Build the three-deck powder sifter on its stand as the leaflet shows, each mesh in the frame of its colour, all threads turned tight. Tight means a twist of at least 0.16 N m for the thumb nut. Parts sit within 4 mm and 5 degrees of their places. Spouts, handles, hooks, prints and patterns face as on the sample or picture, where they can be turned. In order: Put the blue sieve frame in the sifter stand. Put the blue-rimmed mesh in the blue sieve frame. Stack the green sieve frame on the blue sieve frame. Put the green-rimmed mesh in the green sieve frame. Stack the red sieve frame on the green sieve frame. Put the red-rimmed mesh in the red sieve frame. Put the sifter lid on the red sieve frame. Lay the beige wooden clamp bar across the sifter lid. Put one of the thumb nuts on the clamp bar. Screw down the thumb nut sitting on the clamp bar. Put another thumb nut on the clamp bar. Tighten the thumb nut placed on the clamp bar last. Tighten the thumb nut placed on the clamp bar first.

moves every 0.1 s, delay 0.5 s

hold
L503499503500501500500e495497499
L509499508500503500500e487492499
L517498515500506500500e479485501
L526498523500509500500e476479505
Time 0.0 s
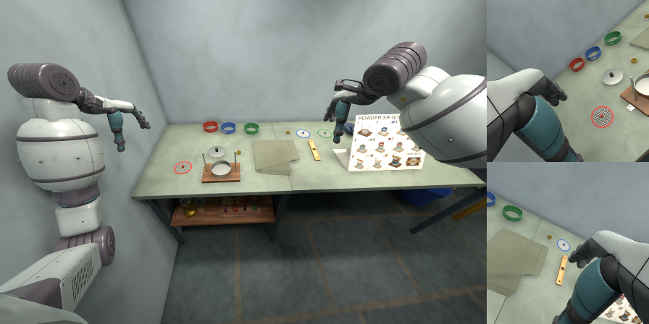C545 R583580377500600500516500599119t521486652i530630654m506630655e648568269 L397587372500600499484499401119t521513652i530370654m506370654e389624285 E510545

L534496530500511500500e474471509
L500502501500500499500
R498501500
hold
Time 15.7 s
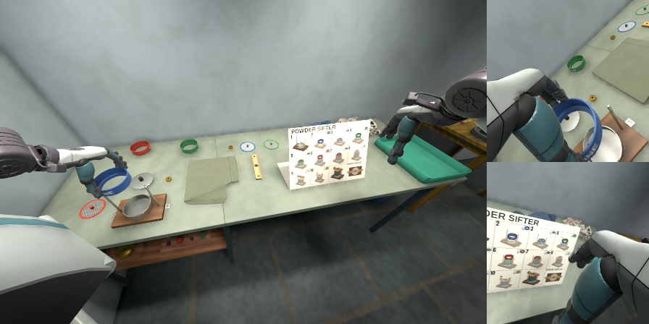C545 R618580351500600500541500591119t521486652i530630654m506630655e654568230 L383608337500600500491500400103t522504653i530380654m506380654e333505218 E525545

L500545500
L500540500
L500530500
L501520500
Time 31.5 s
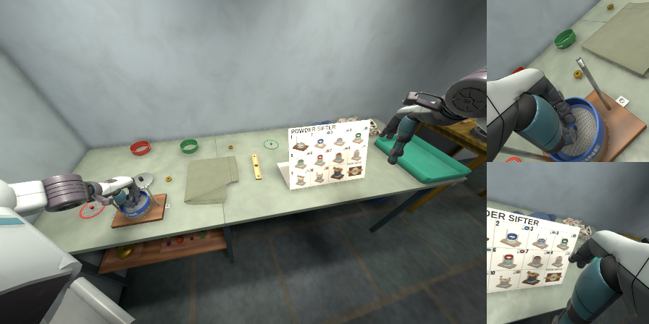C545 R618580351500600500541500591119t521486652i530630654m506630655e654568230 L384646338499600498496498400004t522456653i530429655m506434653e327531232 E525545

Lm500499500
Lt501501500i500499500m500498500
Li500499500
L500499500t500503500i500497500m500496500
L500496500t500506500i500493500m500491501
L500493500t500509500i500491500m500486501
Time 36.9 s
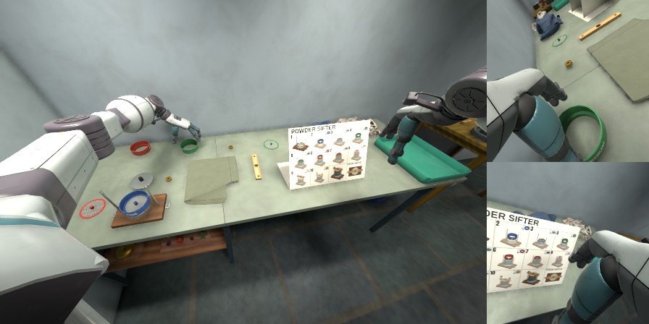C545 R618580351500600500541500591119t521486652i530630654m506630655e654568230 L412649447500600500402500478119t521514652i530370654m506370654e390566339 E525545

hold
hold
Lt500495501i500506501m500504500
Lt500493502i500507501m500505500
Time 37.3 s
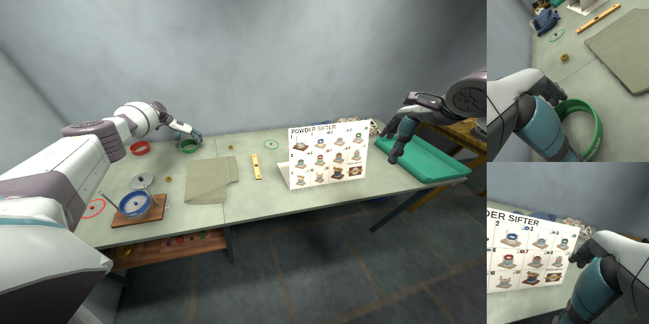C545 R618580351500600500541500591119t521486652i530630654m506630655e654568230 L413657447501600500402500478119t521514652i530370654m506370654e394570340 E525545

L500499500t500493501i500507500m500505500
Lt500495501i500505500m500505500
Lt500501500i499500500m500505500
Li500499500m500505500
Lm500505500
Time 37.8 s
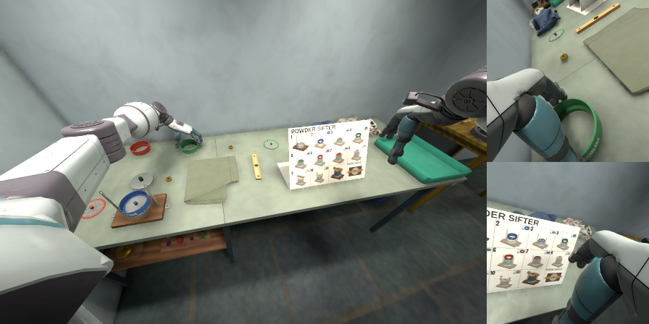C545 R618580351500600500541500591119t521486652i530630654m506630655e654568230 L412657447500600500402500478119t521513652i530372654m506371654e394570340 E525545

Lm500505500
Lm500505500
Lt500496501i500504501m500501500
Lt500490502i500508501m500501500
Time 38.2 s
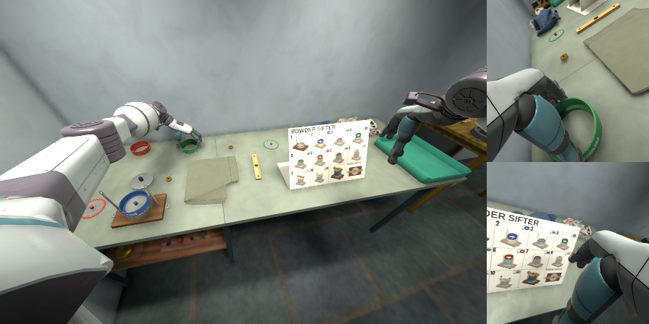C545 R618580351500600500541500591119t521486652i530630654m506630655e654568230 L412657447500600500402500478110t521509653i530377654m506378654e394570340 E525545

Lt500484503i500511502m500503500
L500495500m500505500e497494500
L500487500t500487502i500510501m500507500e491489498
L496474497
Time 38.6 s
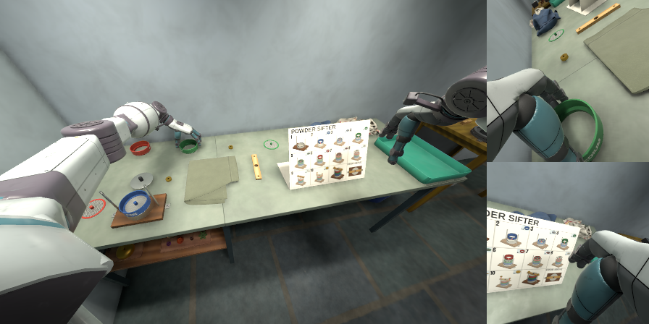C545 R618580351500600500541500591119t521486652i530630654m506630655e654568230 L412657447500600500402500478110t521511653i530377654m506382654e394570340 E525545

L490463490500499500500
L478462480500497500500
L466472469500494499500
L458486461500493499500e441480457
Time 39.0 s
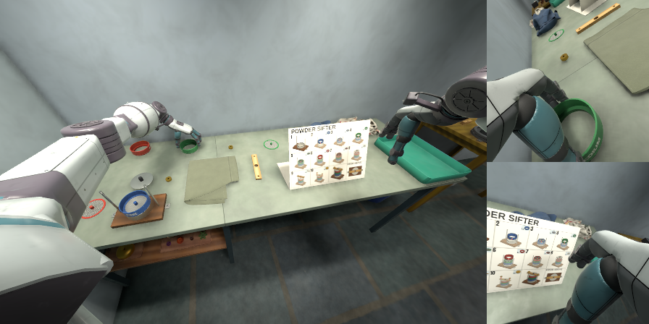C545 R618580351500600500541500591119t521486652i530630654m506630655e654568230 L413657447500600500402500478104t521506654i530381655m506382654e394570340 E525545

L455493459500493499500e446480456
L456495459500493499500e453480457
L456497459499492499500
L457494459500492499500
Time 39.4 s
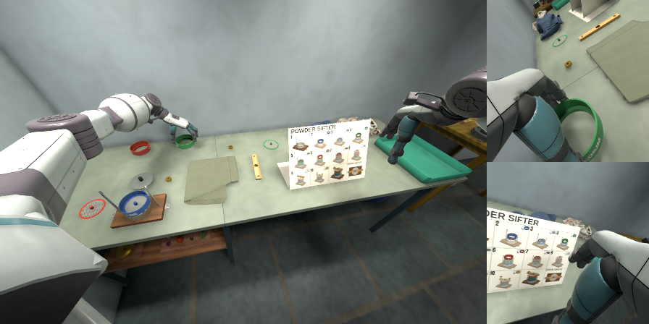C545 R618580351500600500541500591119t521486652i530630654m506630655e653568230 L409644443499600500403499477104t521507654i530382655m506383654e380562334 E525545

L457496456499492500500
L461496453499490500500
L467495451500487499500
L475495447500485499500
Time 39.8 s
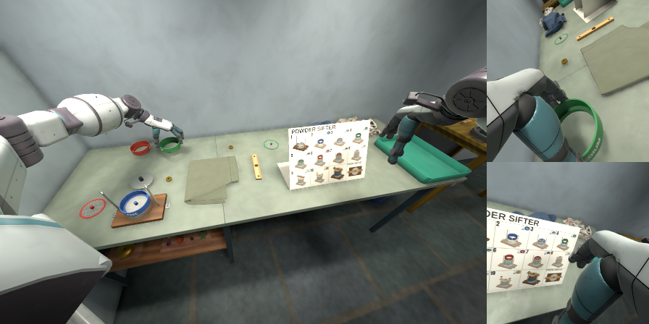C545 R618580351500600500541500591119t521486652i530630654m506630655e654568230 L392640427499600500406500467104t521507654i530382655m506383654e358554317 E525545

L483494444500483499500e475464442
L492495443499481500500e480465443
L499495445499480499500e486463448
L506497448499481499500
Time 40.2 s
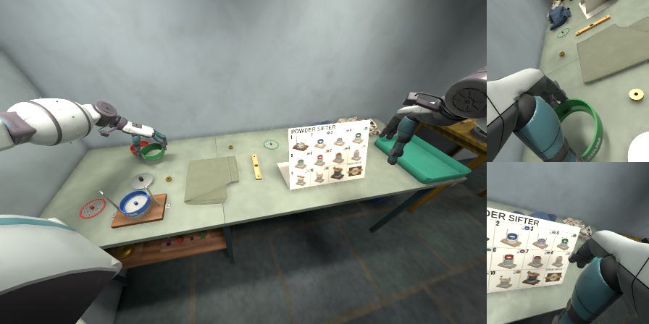C545 R618580351500600500541500591119t521486652i530630654m506630655e654568230 L375638410499600500410499456104t521507654i530382655m506383654e344545298 E525545

L511496453500481500500
L514497460499483500500
L512498470499488499500
L509499480500491499500
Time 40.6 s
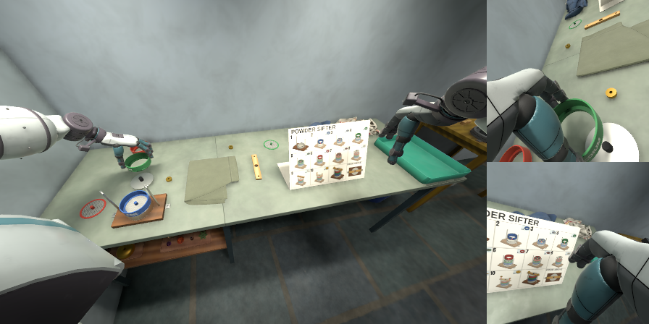C545 R618580351500600501541500591119t521486652i530630654m506630655e654568230 L368636388499600501424500435104t521507654i530382655m506383654e333530275 E525545

L507499484500493499500
L507499483499493500500
L507499483499493500500
L507499483500493500500
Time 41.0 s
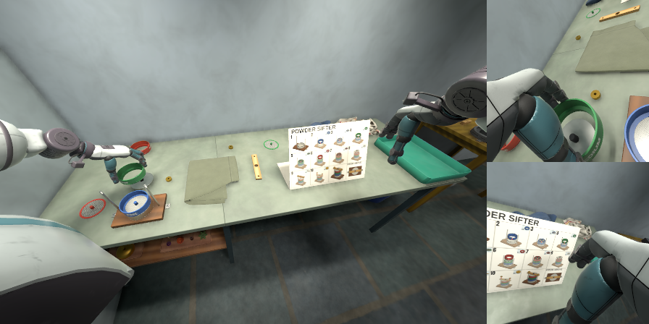C545 R618580351500600501541500591119t521486652i530630654m506630655e654568230 L371634369499600500443500418104t521507654i530382655m506383654e332513261 E525545

L507499485500493500500
L507499486500493500500e526463528
L507500486499494500500e527467529
L507499486500494500500
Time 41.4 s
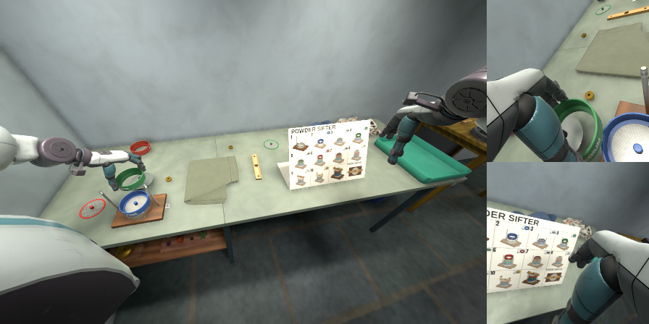C545 R618580351500600500541500591119t521486652i530630654m506630655e654568230 L375634361500600500453500412104t521507654i530382655m506383654e336501261 E525545

L506499485500494500500
L510498477500490499500
L514498468499486499500
L513498468499486500500
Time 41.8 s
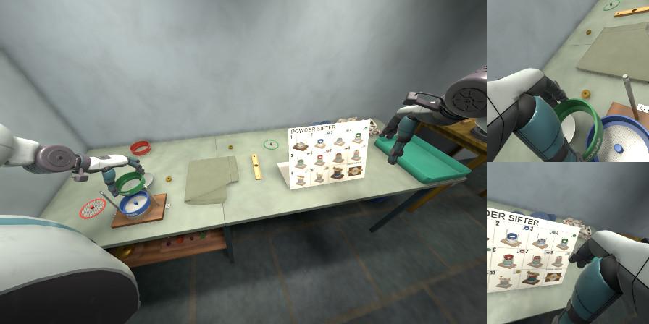C545 R618580351500600500541500591119t521486652i530630654m506630655e654568230 L377633355500600500463500407104t521507654i530382655m506383654e344486271 E525545

L510499476500490501500
L506500487500494501500
L502501494
hold
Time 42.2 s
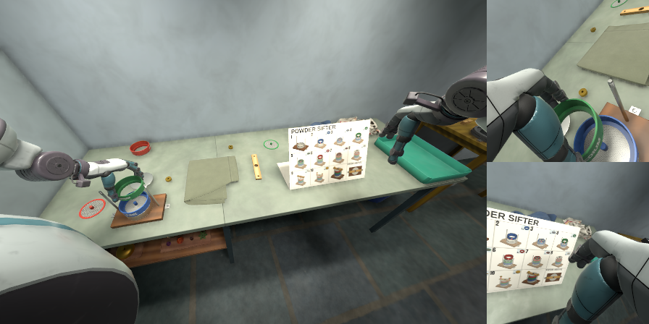C545 R618579351500600500541500591119t521486652i530630654m506630655e654568230 L381632348500600500472500404104t521507654i530382655m505383654e354475280 E525545

hold
hold
hold
hold
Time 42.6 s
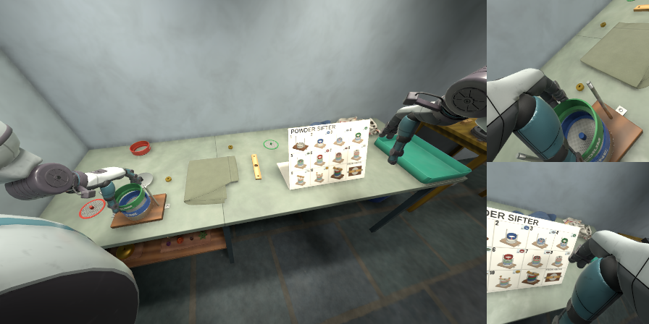C545 R618580351500600500541500591119t521486652i530630654m506630655e653568230 L385632338500600500487500401104t521507654i530382655m505383654e363469288 E525545

hold
L501500501
hold
hold
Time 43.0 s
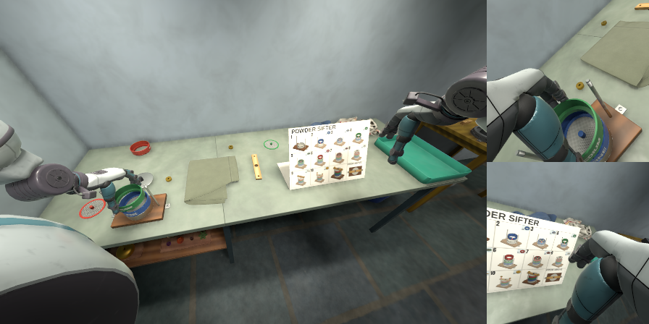C545 R618579351500600500541500591119t521486652i530630654m506630655e654568230 L385632337500600500488500401104t521507654i530382655m505383654e364469288 E525545

hold
L499504502501500500500
L498509504
L499512504501500500500
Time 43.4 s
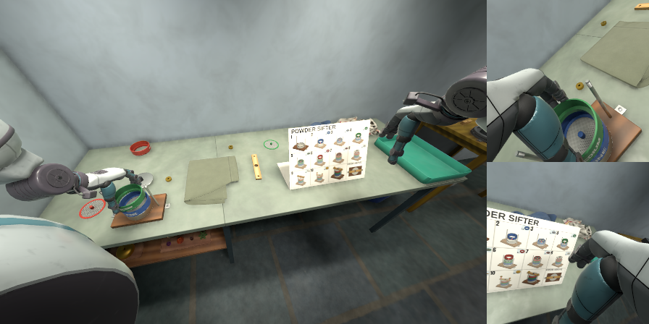C545 R618579351500600500541500591119t521486652i530630654m506630655e654568230 L385632338500600500488500401104t521507654i530382655m505383654e364469288 E525545

L499510503
L500508501
L500507500
L500505499
Le497503499
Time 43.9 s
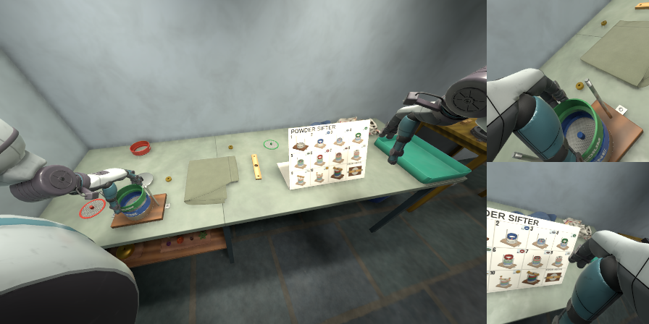C545 R618580351500600500541500591119t521486652i530630654m506630655e654568230 L385634339500600501487501401104t521507654i530382655m505383654e363471289 E525545

hold
hold
hold
hold
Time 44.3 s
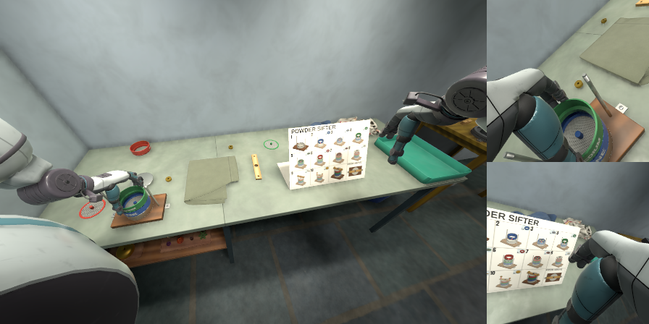C545 R618580351500600500541500591119t521486652i530630654m506630655e654568230 L385638339500600501488501401104t521507654i530382655m505383654e361474291 E525545

L501499500t499490502i499506501m501504500
Lt500497500i500502500m500501500
L500499500t500501500i500499500m500499500
hold
Li500499500m500499500
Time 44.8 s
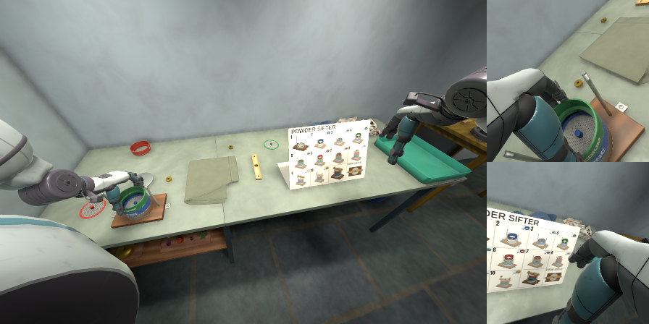C545 R618580351500600500541500591119t521486652i530630654m506630655e654568230 L385638339499600501488501401104t521507654i530382655m505383654e361475291 E525545

L500499500t500500501i500499500m500499500
L500494500t500502499i500497500m500497500
L500489500t500505499i500495500m500491500
L500482500i500494500m500489500
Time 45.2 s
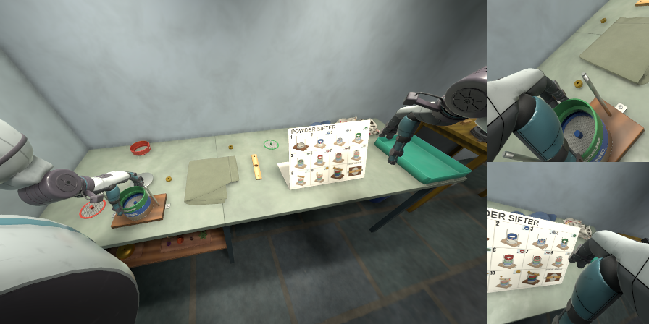C545 R618580351500600500541500591119t521486652i530630654m506630655e654568230 L385638339499600501488501401107t521509653i530381655m506382654e361475291 E525545

L500480500i500494499
L500485500
hold
hold
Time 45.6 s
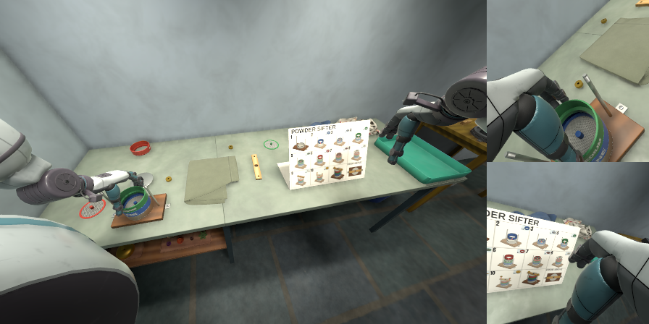C545 R618580351500600500541500591119t521486652i530630654m506630655e654568230 L385636339499600501488501401111t521511653i530378655m506380654e361474291 E525545

hold
hold
hold
L500490500t500494502i500499500m500502500
